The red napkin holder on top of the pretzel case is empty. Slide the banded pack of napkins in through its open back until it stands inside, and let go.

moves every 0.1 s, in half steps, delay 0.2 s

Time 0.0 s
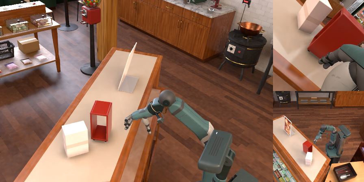C535 R516724492500600500403500524096t515488623i521606624m504606625e609732474

hold
R500498500
R500494500e500494500
R500486500e500486500
R500480500e502478501
R500474500e503472499
R502468501e503466499
R502460501e500462500
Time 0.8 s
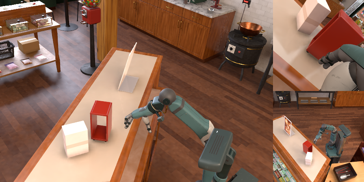C535 R516721492500600499403500524096t515488623i521606624m504606625e609729474

R500456500e497460501
R500450500e492458503
R500448500e490458502
R500456500e497458501
R500458500e500458500
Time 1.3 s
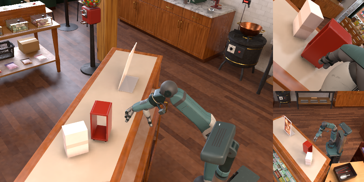C535 R516710492500600500403500524096t515488623i521606624m504606625e608719474

R500458500e500458500
R499458502e500458500
R499460502e500458500
R500458500e500458500
R500456500e500458500
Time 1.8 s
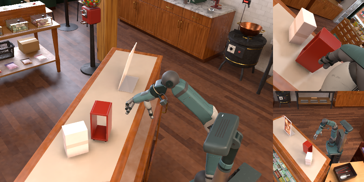C535 R516698492500600500403500524096t515488623i521606624m504606625e607707474

R500458500e503456499
R500458500e503458499
R502458501e503458499
R500456500e498458499
R500458500e500458500
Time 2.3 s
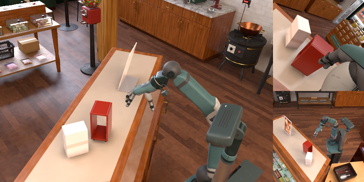C535 R516686492500600500403500524096t515488623i521606624m504606625e608696474

R500460500e502458501
R502460501e503458499
R500456500e497458501
R500456500e497458501
R500458500e500458500
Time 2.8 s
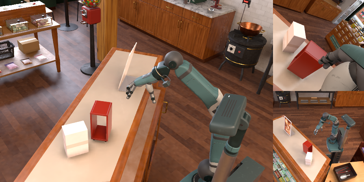C535 R516675492500600500403500524096t515488623i521606624m504606625e608685474

R500460500e503458499
R500458500e500458500
R500458500e500458500
R500456500e500458500
R502460501e503458499
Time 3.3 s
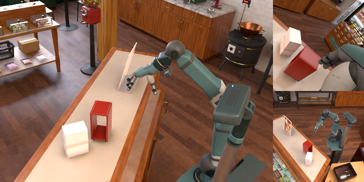C535 R516663492500600500403500524096t515488623i521606624m504606625e607673474

R502458501e500458500
R500456500e498458499
R500458500e500458500
R500458500e500458500
R500458500e500458500
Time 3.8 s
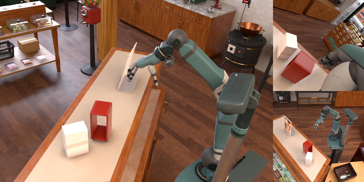C535 R516652492500600500403500524096t515488623i521606624m504606625e607662474

R500458500e500458500
R500460500e503458499
R500458500e500458500
R500460500e502458501
R500458500e500458500
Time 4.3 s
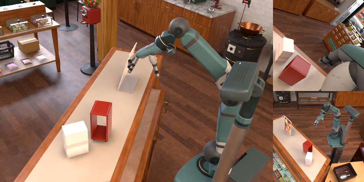C535 R516641492500600500403500524096t515488623i521606624m504606625e607650474

R500458500e500458500
R500460500e503458499
R502464501e507458499
R502468501e510458498
R500476500e507468499
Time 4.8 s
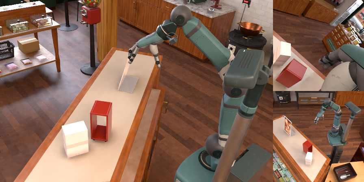C535 R516630492500600499403500524096t515488623i521606624m504606625e608639474

R500482500e503480499
R500488500e500490500
hold
hold
hold
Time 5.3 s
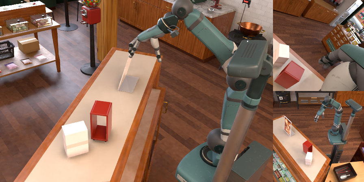C535 R516624492500600499403500524096t515488623i521606624m504606625e609632474

R500494500
R500480500e497482501
R500464500e500464500
R502452501e497456501
R502448501e492458503
R499454502e495458502
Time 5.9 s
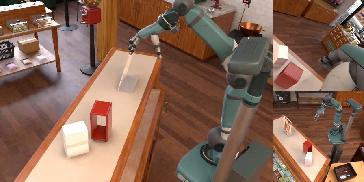C535 R516619492500600499403500524096t515488623i521606624m504606625e609628474

R497464501e504458500
R500478500e513464497
hold
hold
hold
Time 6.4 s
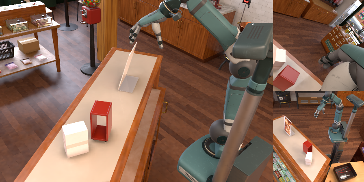C535 R516609492500600500403500524096t515488623i521606624m504606625e609617474

hold
hold
R488514501498502499500
R470532503494506499500
R449552504492510498500
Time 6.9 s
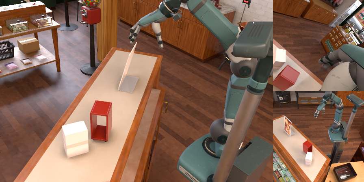C535 R516609492500600500403500524096t515488623i521606624m504606625e609617474

R436568504489512499500
R431574504489514499500
R433576505489514499500
R430578506489514499500
R428578505487514498500
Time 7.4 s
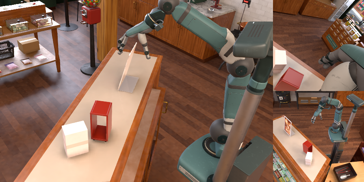C535 R503623492501600491405504532096t515488623i521606624m504606625e605617475

R428578505487514498500
R428576505489514499500
R431576504489516499500
R433578505489516499500
R430578506489516499500
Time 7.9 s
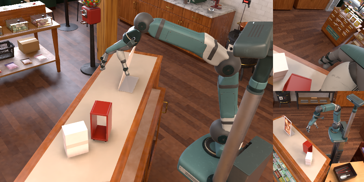C535 R483644493502598481411510543096t515488623i521606624m504606625e593619477

R428578505489516499500
R430578506490516497500
R430576506490516497500
R431576504489516499500
R431578504491516500500
